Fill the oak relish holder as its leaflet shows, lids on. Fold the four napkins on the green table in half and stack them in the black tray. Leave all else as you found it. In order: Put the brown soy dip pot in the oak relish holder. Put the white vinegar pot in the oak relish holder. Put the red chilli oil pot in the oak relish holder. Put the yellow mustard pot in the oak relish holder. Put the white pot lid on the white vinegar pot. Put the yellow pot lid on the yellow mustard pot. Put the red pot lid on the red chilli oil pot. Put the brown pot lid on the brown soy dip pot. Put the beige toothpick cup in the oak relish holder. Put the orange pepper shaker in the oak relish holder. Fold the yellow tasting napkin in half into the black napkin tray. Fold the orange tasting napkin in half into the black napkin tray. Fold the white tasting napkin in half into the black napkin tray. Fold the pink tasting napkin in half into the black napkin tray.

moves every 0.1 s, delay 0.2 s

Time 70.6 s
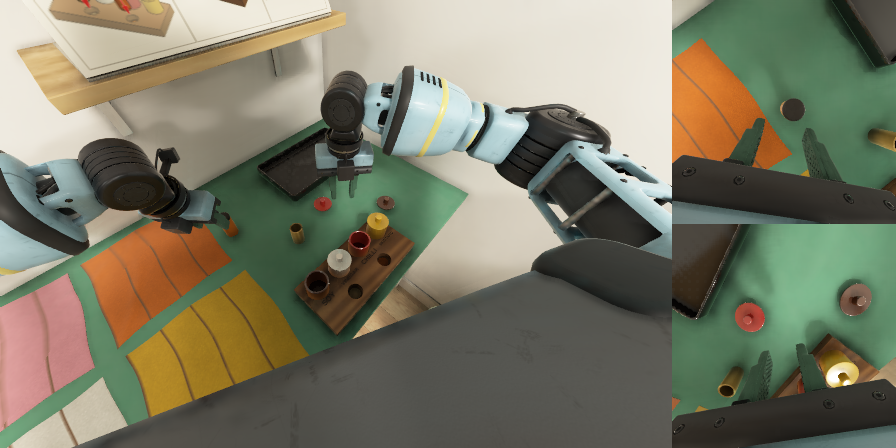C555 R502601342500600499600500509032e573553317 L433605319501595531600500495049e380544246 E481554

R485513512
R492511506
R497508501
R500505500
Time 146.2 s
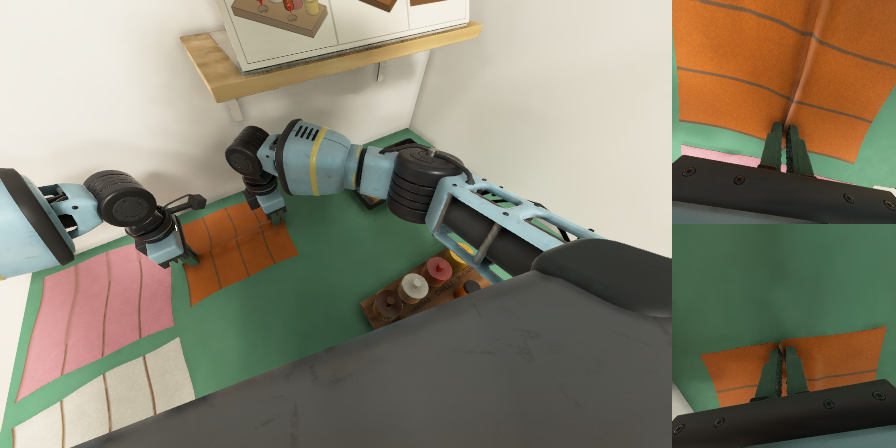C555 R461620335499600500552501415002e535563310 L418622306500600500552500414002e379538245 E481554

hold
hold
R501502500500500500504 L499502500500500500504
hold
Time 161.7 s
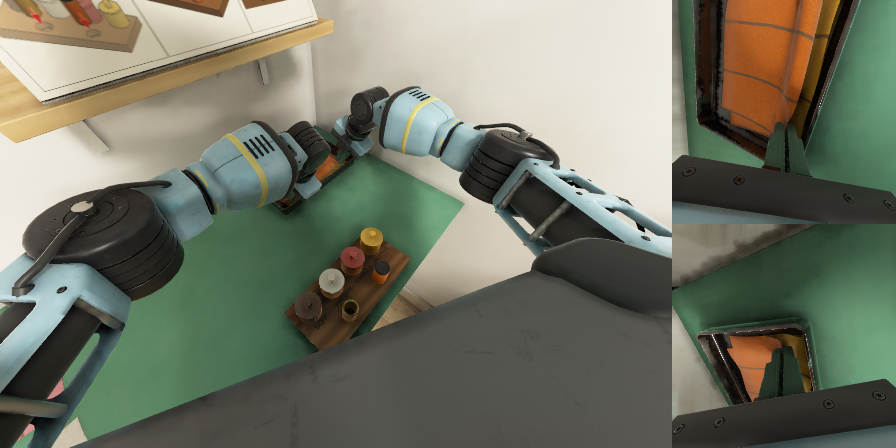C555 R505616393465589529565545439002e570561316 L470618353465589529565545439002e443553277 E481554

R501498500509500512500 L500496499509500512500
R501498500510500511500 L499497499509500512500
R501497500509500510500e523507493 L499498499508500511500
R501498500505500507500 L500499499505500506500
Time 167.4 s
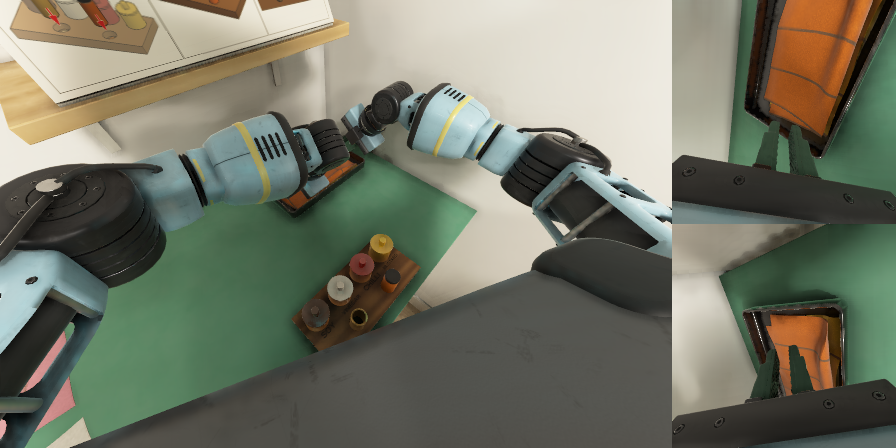C555 R506605393454580540557560445010e584561314 L470606352454580539557560444013e441547278 E481554

R484505513502505498500 L485504517501505499500
R482506516503506498497 L483506520500506499497
R481508518503507498500 L482507522501506498500
R481510518503507498497 L483509521501506498500
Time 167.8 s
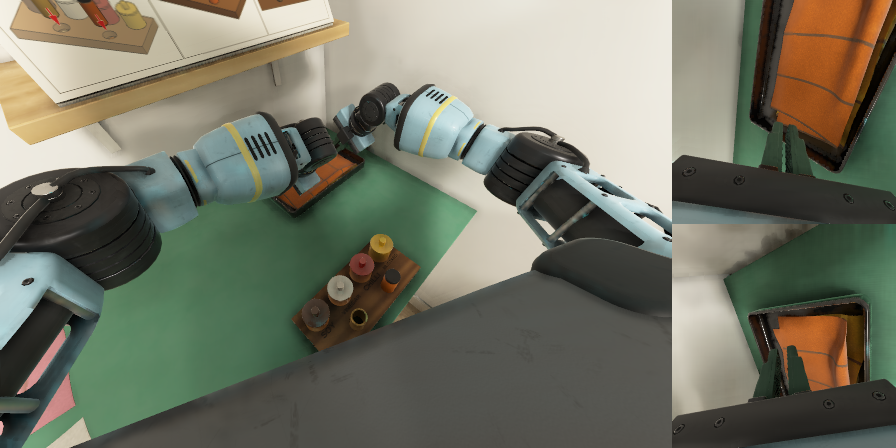C555 R500606397458579544555561443004e573561316 L465608358458580542554560441000e439548278 E481554

R483512515503505499500 L484512518501505499500
R487514512502503499500 L487514515
R492515509 L492514511500501500500
R494513506 L495513507500501500500
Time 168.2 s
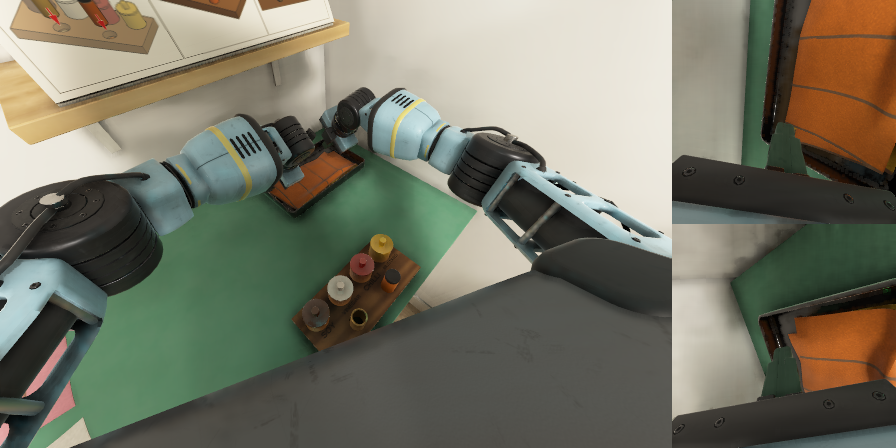C555 R492611404464578551551562441000e558562316 L458613367463581546551559437000e440552277 E481554

R496510503 L496510504
R497506502 L498506503
R499503501 L500503501
L500501500
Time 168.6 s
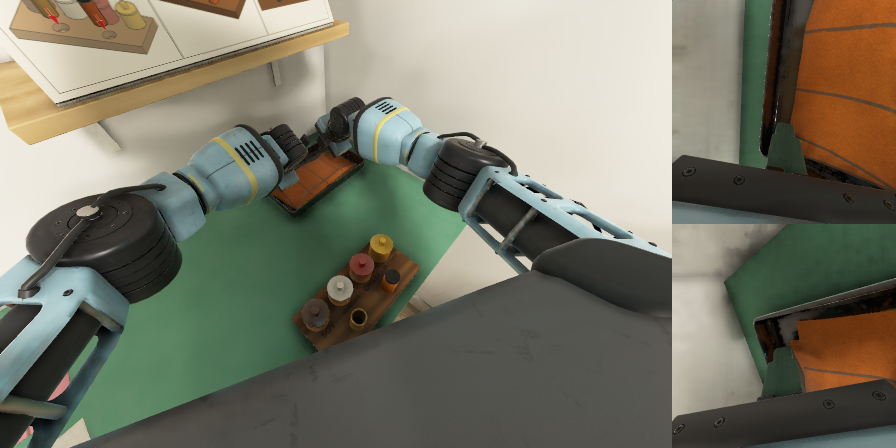C555 R490617407465579551551562440000e551563314 L456618370463581546550559437000e443555277 E481554

L499500500
hold
hold
hold
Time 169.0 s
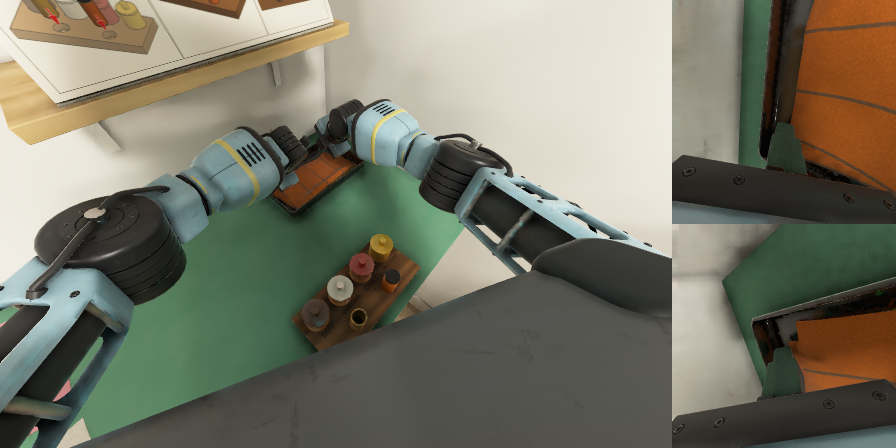C555 R490617407465578551551562441000e550563314 L456618370463581546550559437000e443556277 E481554

hold
R501499501
hold
R500500500
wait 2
R500502500 L500502500
R501505499 L500505500
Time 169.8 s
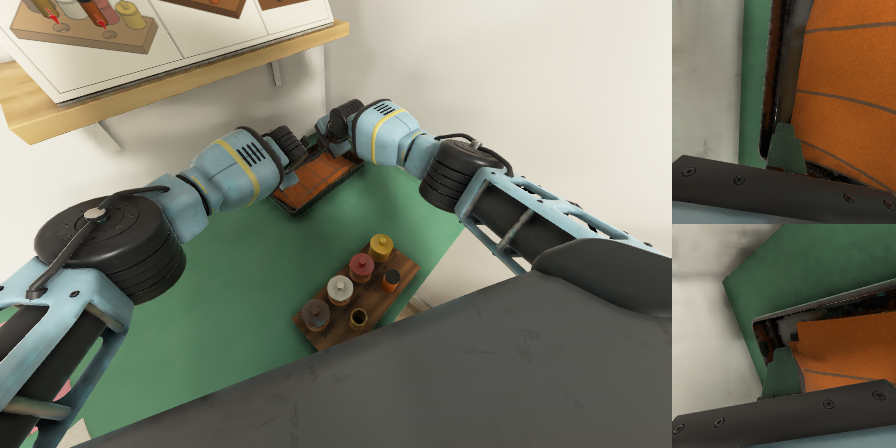C555 R490617407465578551551562441000e550563314 L456618370463581546550559437000e443556277 E481554

R500505499 L500506500
R500504500 L500504500
R500504500 L500503500
R500505500
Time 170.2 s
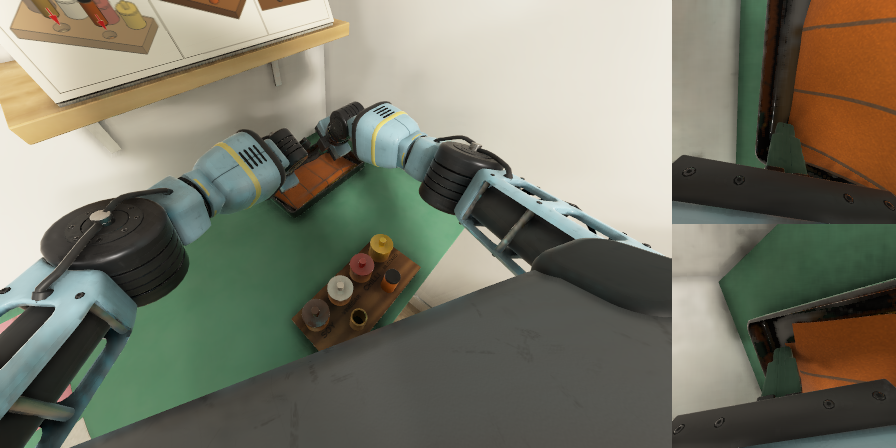C555 R490618407465578551551562441000e550564314 L455620370463581546550559437000e444557277 E481554

L500502501
hold
hold
R501503500 L500502500
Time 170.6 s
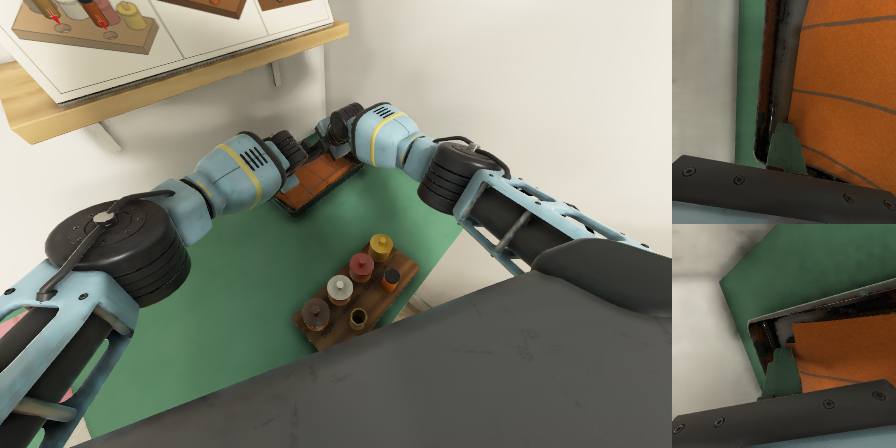C555 R490618407464578551551562441000e550564314 L455620370463581546550559437000e444557277 E481554

R502503501 L499502499
R503503502 L498502498
R505502502 L498502497
R505502502 L498502497
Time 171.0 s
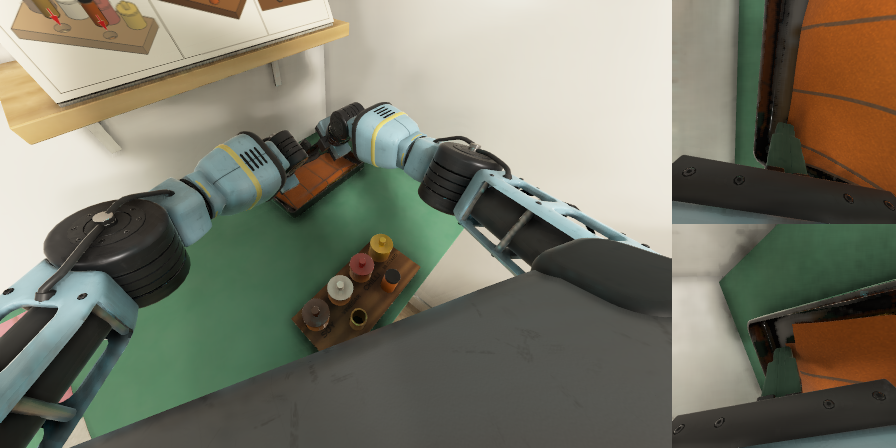C555 R490618407464578551551562441000e550564314 L455620370463581546550559437000e443557277 E481554

R505503502 L498502497
R504503502 L497502496
R505502502 L497502497
L498502498e496496500
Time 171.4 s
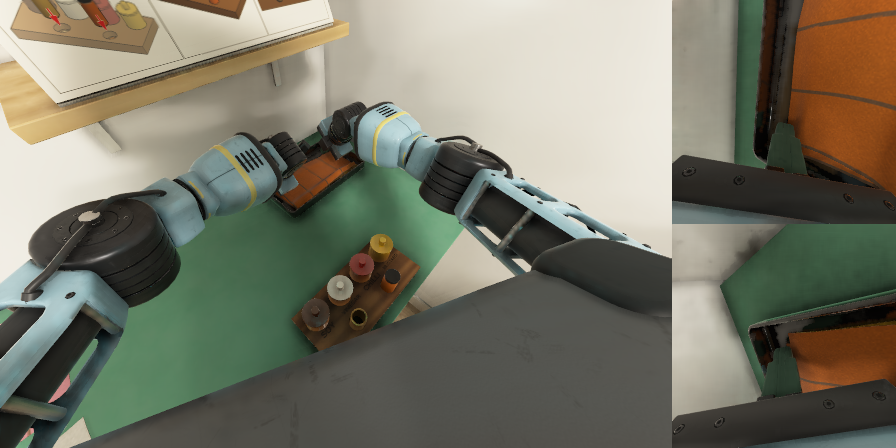C555 R492618408464578551551562441000e551564315 L455620368463581546550559437000e439557277 E481554

R503503502 L498502498
hold
hold
hold
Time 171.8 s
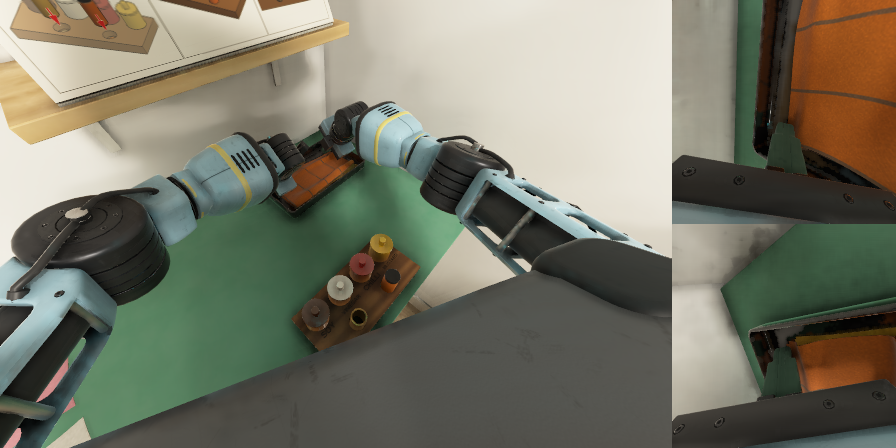C555 R493618408464578551551562441000e551564315 L454620367463581546550559437000e438555277 E481554

R502500500 L499499500
R502497500 L500496500
R501492499 L501490499
R501486497 L504486497
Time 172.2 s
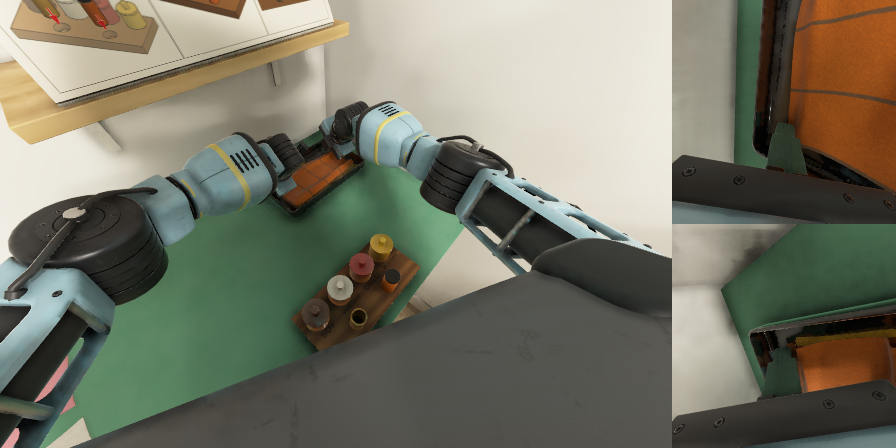C555 R493618408465578551551562440000e552564315 L454620367463581546550559437000e438555277 E481554

R503483493e522492505 L507483495
R505483490 L510482493
R508483488499499501500 L512482490500499500500
R509484485499498501500 L514485488500498500500
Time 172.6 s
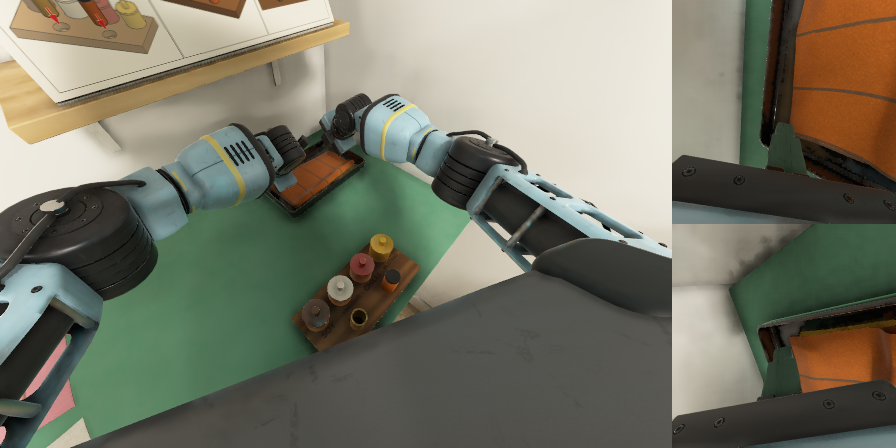C555 R494611405465578551551562441000e561561316 L457612365463581546550559437000e435550277 E481554

R512488482499496501500 L517488486501496501500
R513493481498495502500 L519492485501495501500
R513496483497495502500 L518495486501495501500
R510496486498496501500 L514496488501496501500
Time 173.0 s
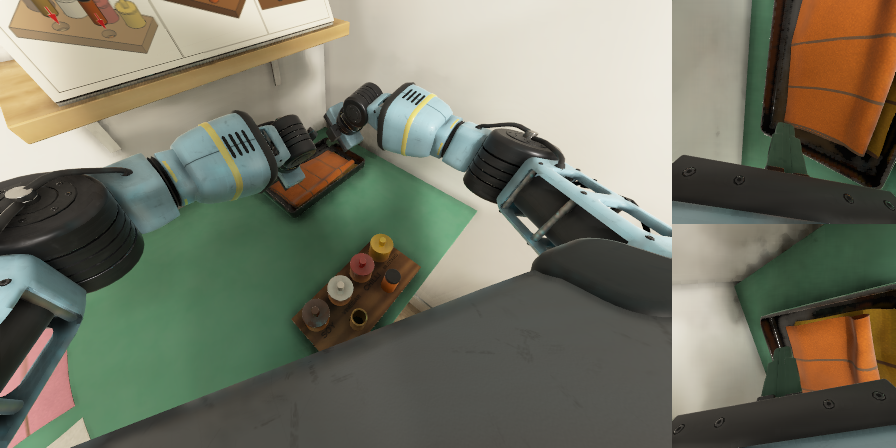C555 R499605398461578548553562442000e575560316 L464607359460580545553560440000e436547278 E481554

R507497489499497501500 L510497491501497501500
R505499492499497501500 L506498494500498501500e506495501
R503500496 L504499497
hold
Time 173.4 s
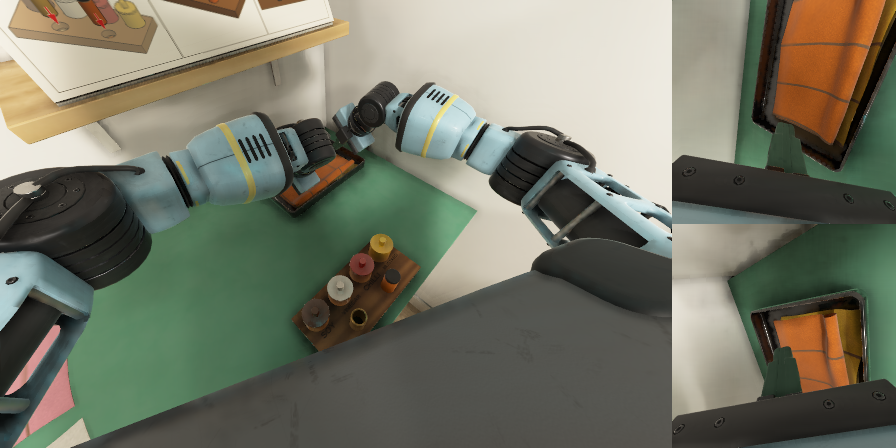C555 R503604393458579545555562444000e582561315 L469605355457579545555562444000e438546278 E481554

R500500500
hold
hold
hold
hold
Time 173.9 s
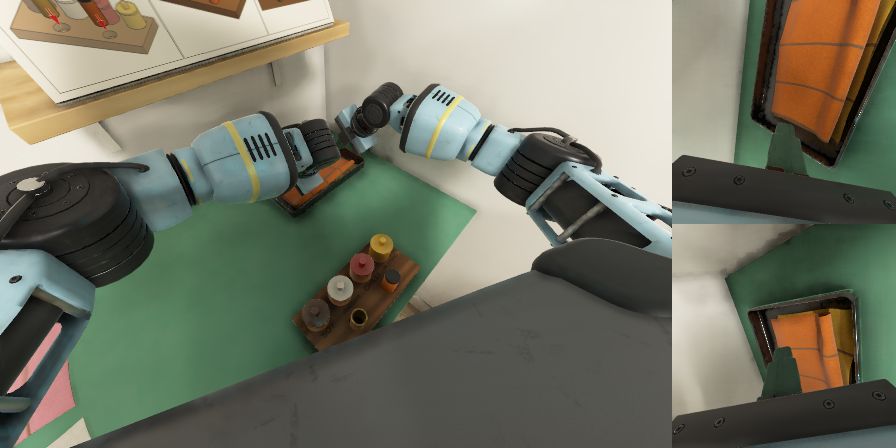C555 R503604393457579544555562444000e582561315 L469605355457579544555562443000e439546278 E481554

L501501500
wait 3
B499501501
B497504502
B494507504
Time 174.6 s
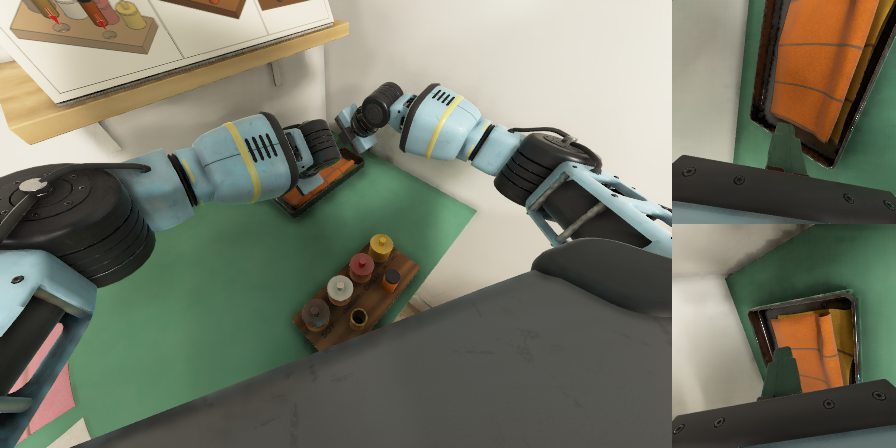C555 R503604393457579544555562444000e582561314 L469606355457579544555562443000e439546278 E481554

B490511506
B486515509
B483519511
B481522512
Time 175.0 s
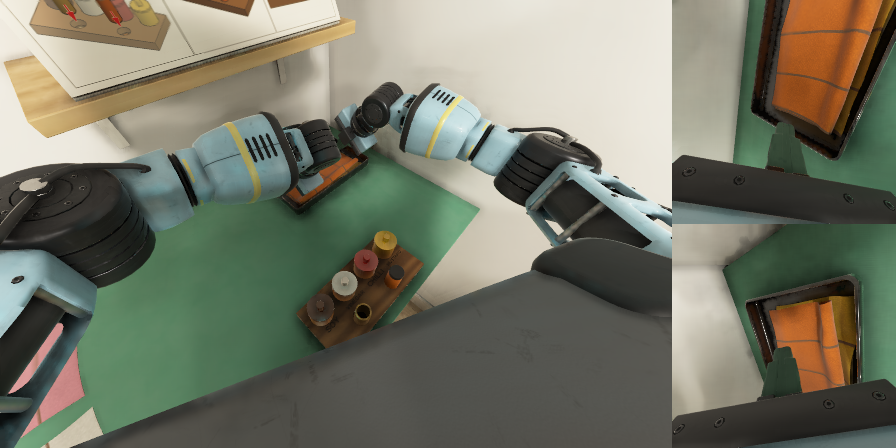C555 R503604393457579544555562444000e581561313 L469606355457579544555562443000e438546276 E481554

B478525514
B476528516
B473530518
B471532519
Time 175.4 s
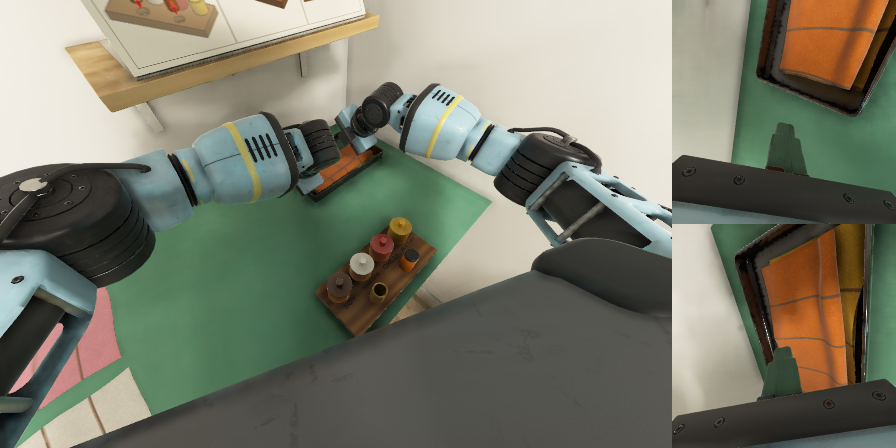C555 R503604393457579544555562444000e582561314 L469606355457579544555562443000e439546278 E481554

B470534519
B469535520
B467536521
B466537521
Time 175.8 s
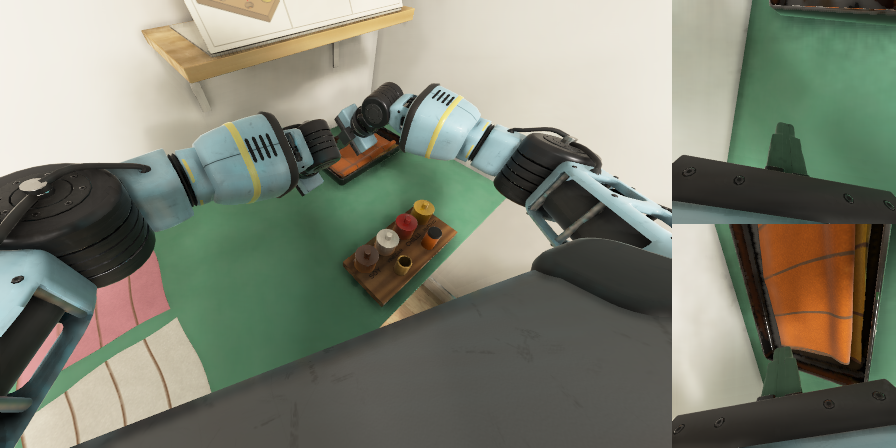C555 R503604393457579544555562444000e580561313 L469606355457579544555562443000e437546275 E481554

B466537521
B467537522
B468536521
B469535520
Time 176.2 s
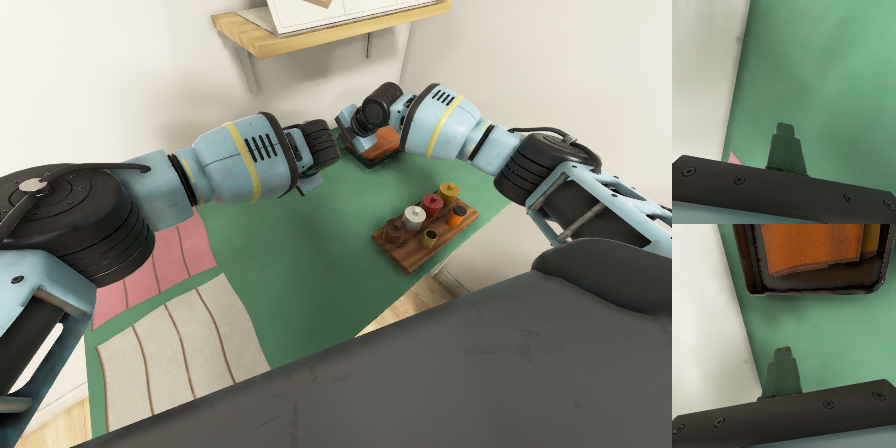C555 R503604393457579544555562444000e580561313 L469605355457579544555562444000e437546275 E481554

B470533519
B471532519
B473530517
B476527516
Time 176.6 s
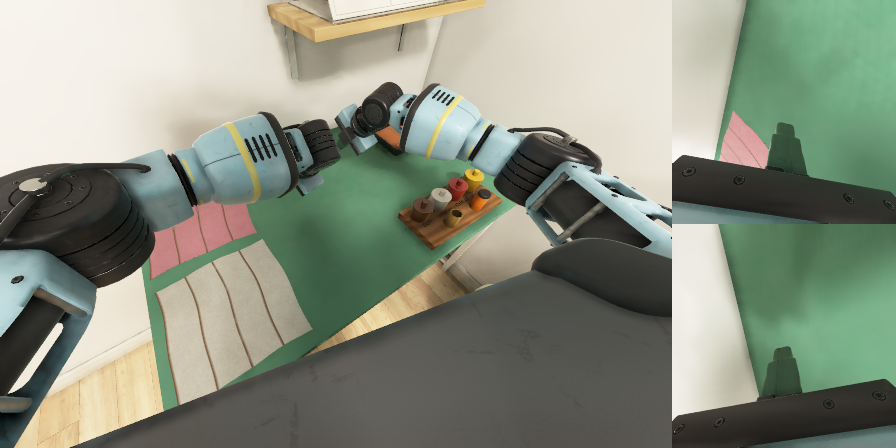C555 R503604393457579544555562444000e582561315 L469606355457579544555562443000e439546278 E481554

B478524514
B481522513
B484519511
B487515508
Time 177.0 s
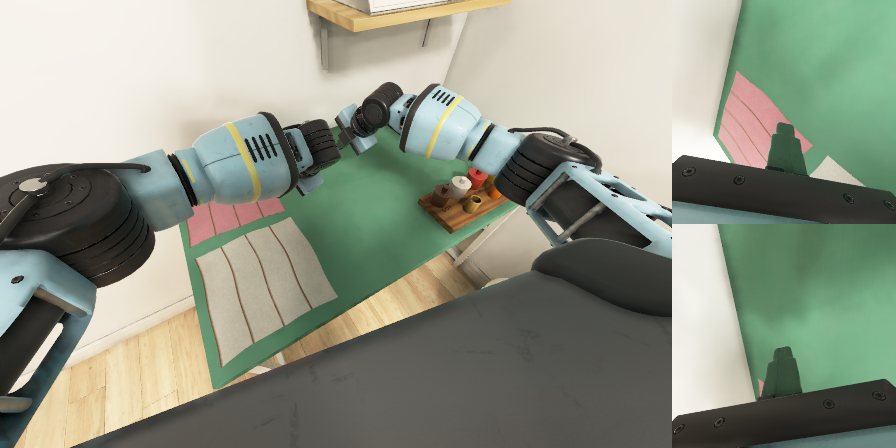C555 R503604393457579544555562444000e582561315 L469605355457579544555562443000e439546278 E481554

B490511506
B494507504
B497503502
hold
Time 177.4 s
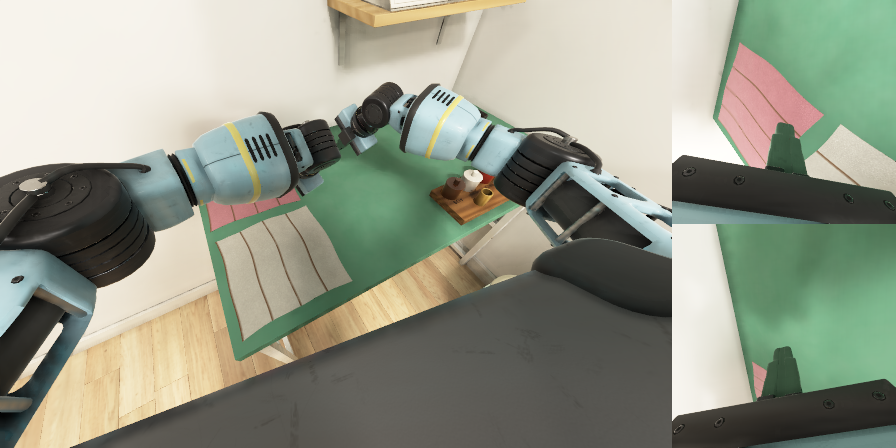C555 R503604393457579544555562444000e583561315 L469605355457579544555562444000e439546278 E481554

hold
hold
hold
R499500494499501499514 L498500495499501499506
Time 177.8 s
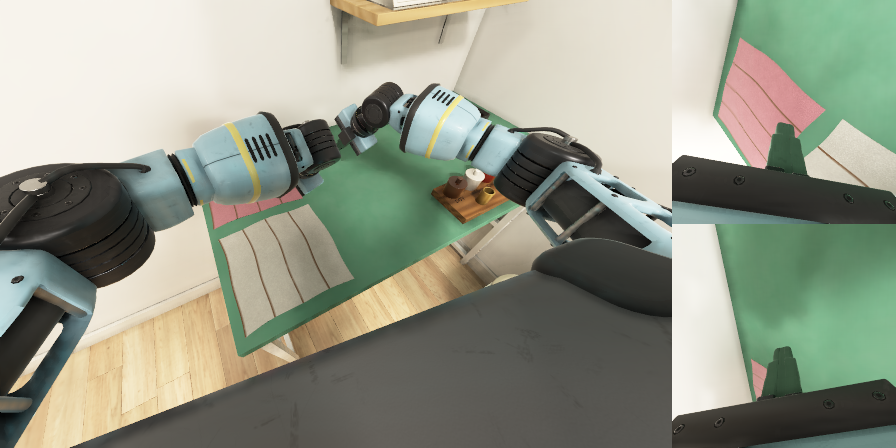C555 R503604393457579544555562444000e582561314 L469606355457579544555562443000e439546278 E481554

R498500487497502497510 L496500490497502498510
R496500480494502496500 L493500484495502496500
R495500473492503494509 L492500478493503494508
R494500464491505492500 L489500471491504493500
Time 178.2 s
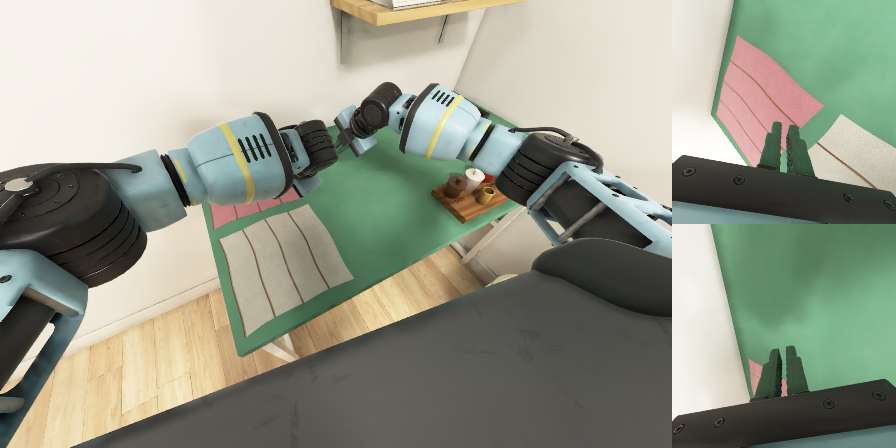C555 R502604387461582541556557440010e583560315 L468606350461582542555557440010e433545277 E481554

R493499457489506491517 L487500465490505492511
R492499453487506490500e490490504 L485500462489506491500
R491499451487506490511 L485500461488506490510e458498483
R491500449487506490500 L485500460487506490500e462500482
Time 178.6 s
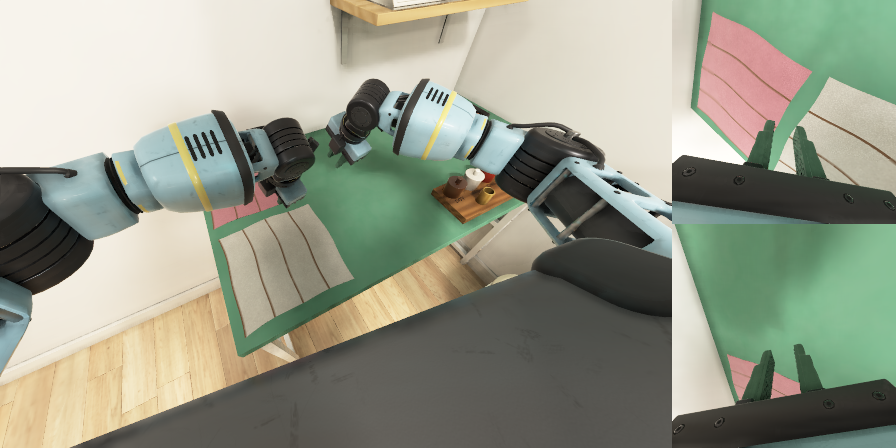C555 R499604370475592530556539427031e581557316 L462605336474591532556541428029e416545273 E481554

R492502449487506490500 L485500459488505491504e465502481
R492504450488505491500 L484503459489505492500e466504479
R492507450490505493500 L484507458489506492500e467506477
R492508452491504495500 L485509460490505493500
